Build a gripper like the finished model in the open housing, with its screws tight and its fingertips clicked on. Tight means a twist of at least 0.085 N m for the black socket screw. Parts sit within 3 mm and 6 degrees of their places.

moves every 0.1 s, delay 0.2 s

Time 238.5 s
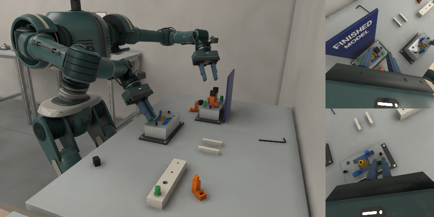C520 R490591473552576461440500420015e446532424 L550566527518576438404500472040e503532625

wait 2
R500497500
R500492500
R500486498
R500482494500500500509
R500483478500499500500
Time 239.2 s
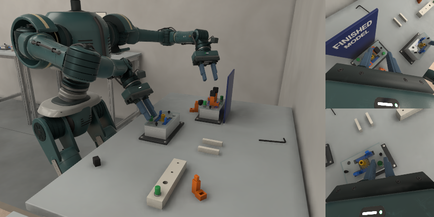C520 R490590473552576461440500420023e446531423 L550566527518576438404500472040e503532625

R499487461500498500500
R499493451
R499498449500498500500e453489469
R499500449e452490473
R499501449500498500500e452493478
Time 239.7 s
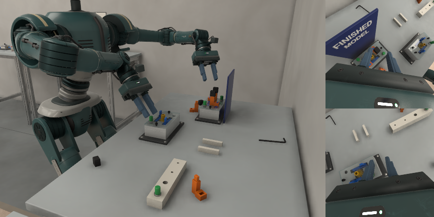C520 R490582459553576462442500419032e433525412 L550566527518576438404500472040e503532625

R499502449
R499502449500499500500
R499502449500498500500
R498502449
R498502449500498500500e466497496
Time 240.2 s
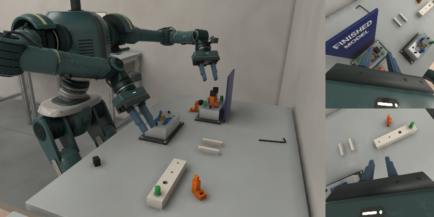C520 R490583431554576464444500417032e408522400 L550566527518576438404500472040e503532625

R499502449
R500502450500499500500
R501504451500498500500
R502506455
R503508462500499500500
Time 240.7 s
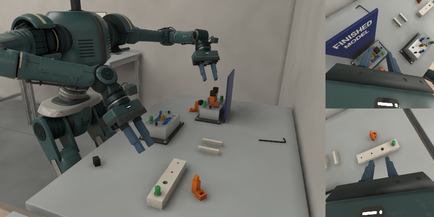C520 R489584403555576465447500415032e391522398 L550566527518576438404500472040e503532625

R506509474
R507510485e507500500
R504507494e505500500
Re501500500
hold
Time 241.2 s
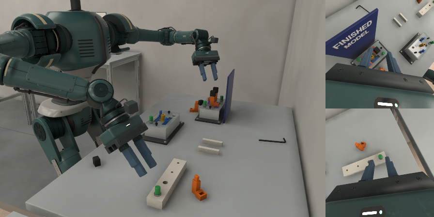C520 R492589386556576467449500414032e391523397 L550566527518576438404500472040e503532625

hold
hold
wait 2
R503505498
R507511496500499500500
R509515496
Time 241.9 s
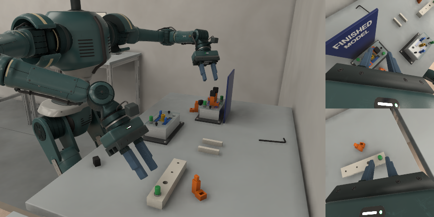C520 R492589385556576466449500414032e391523397 L550566527518576438404500472040e503532625

R509515495
R509514495
R508513495
R506510497
R504506498
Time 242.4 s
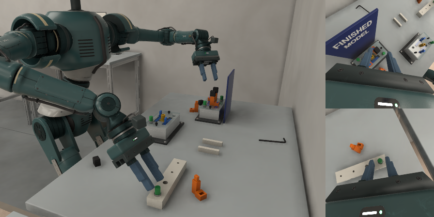C520 R496596383556576467449500414032e396526398 L550566527518576438404500472040e503532625

hold
hold
R500500500500500499468
hold
R500500500500500500500
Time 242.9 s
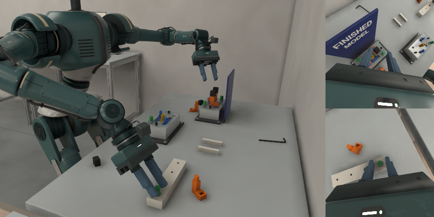C520 R498599382556576467449500414032e399527398 L550566527518576438404500472040e503532625

hold
hold
hold
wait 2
R500496500e502496500
R500492500e499492499
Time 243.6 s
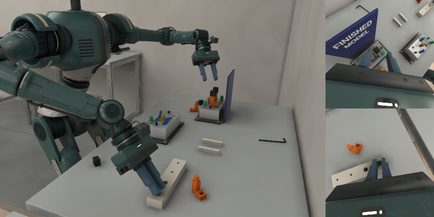C520 R498599382557575467449500414013e399527398 L550566527518576438404500472040e503532625

R500485502
R500481506
R503478522500501500500
R505482539
R507487548500501500500
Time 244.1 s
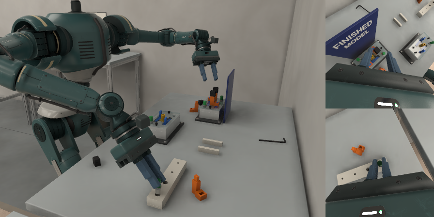C520 R498593383557575467449500414013e398524398 L550566527518576438404500472040e503533625

R508492550500502500500e518497502
R507496550e524497504
R507496550500501500500e527499506
R506497550500502500500e529501507
R507495551e533499510
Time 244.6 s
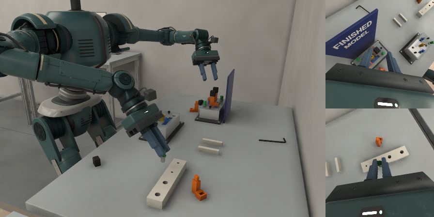C520 R502586408556575465447500415013e405522399 L550566527518576438404500472040e503532625

R507495551500501500500
R507497550500501500500
R507496550500502500500
R507496551e540501522
R507496551500501500500e539498526
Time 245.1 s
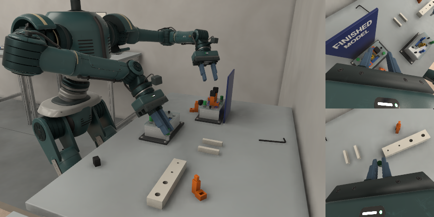C520 R505584438555575464444500417013e427523407 L550566527518576438404500472040e503532625

R507495550500501500500
R507496550500501501500
R507496551500501500500
R506497551500502500500
R507498550
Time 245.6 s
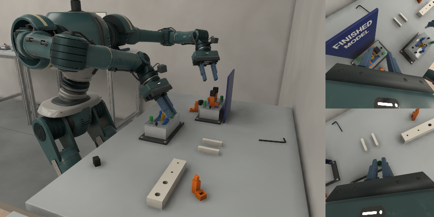C520 R509582465553576462442500418013e447524424 L550566527518576438404500472040e503533625

R506501545500501500500e526504539
R505505538e520503534
R503509525
R502512513
R501508505501500500500
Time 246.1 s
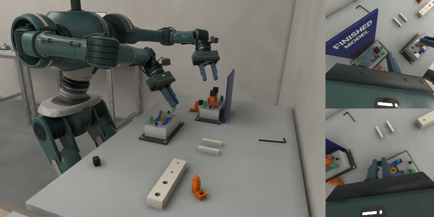C520 R511583489553575461441499420013e459527442 L550567527518576438404500472040e503533625

hold
hold
hold
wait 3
R500500500499501500500
R501501500
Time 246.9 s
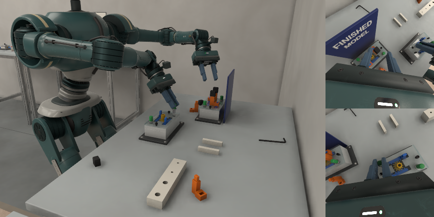C520 R512585491552576461440500420013e459528443 L550566527518576438404500472040e503532625

R501502501
R500503501
R500504500
R500505500
R500505500
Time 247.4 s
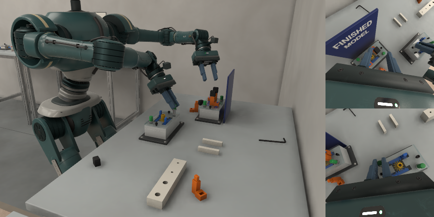C520 R512587491552575460440499420013e460529444 L550566527518576438404500472040e503532625

R500505500
R500507500
R500507500
R500506500
R500506500500500499500
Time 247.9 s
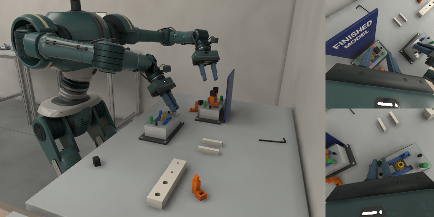C520 R512589491552576460440499420013e460530444 L550566527518576438404500472040e503532625

R500506500
R500504500
R500504500
hold
R500500500
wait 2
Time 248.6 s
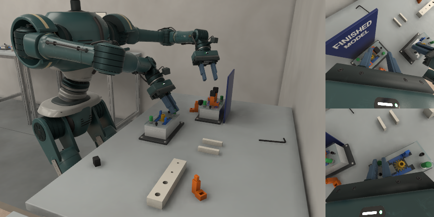C520 R512591491553575460440500420013e460531445 L550566527518576438404500472040e503532625

hold
hold
hold
R500500500500500500510
hold
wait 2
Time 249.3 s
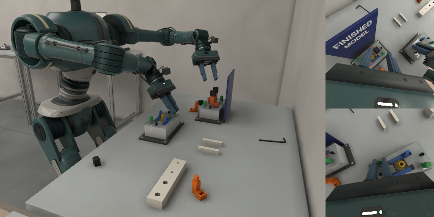C520 R512591491553575460440500420019e460531444 L550566527518576438404500472040e503532625

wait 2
R500497500
R500492499
R500485497
R501480491500502500511
R502483474500504500500
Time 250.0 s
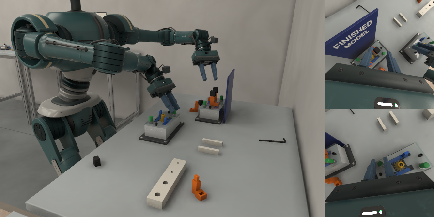C520 R512589491553575460440500420023e460531444 L550566527518576438404500472040e503532625

R502490456500505501500
R503496447500506500500
R503500445500506500500
R503502446500506500500
R502502446500506500500
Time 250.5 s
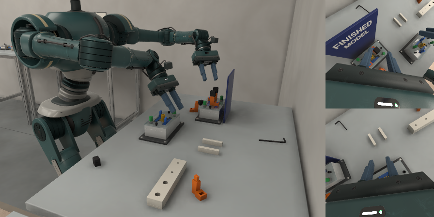C520 R513583472549575456433500426034e454526433 L550566527518576438404500472040e503532625

R502503446500506500500e478495476
R502503446500506500500
R503503446500506500500
R503503446500506500500
R502504445500506500500
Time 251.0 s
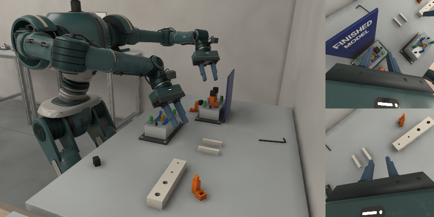C520 R515584442544575451425500433034e441525418 L550566527518576438404500472040e503533625

R502504446500506500500
R503504447500506500500e487498491
R503505448500506500500
R504507453500505500500
R504509460500504500500
